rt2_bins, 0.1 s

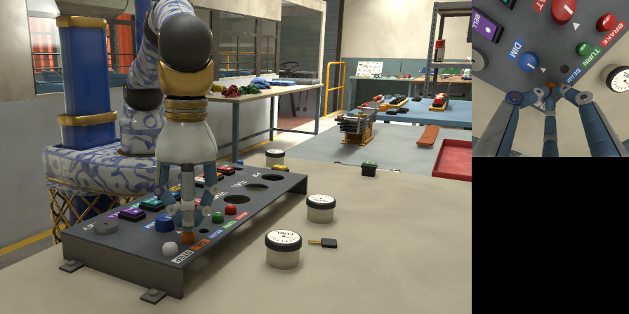R 510 -429 84, 0 -1 -100, 99 12 0, 6, tips 0 -11 147, 10 6 147, -9 6 147. Base. Camera 846 -897 322, -47 85 -24, 88 48 1

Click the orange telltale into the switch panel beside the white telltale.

0 128 128 127 128 128 128 249 128 129 128 128 128 128 128 128 128 128 128 128
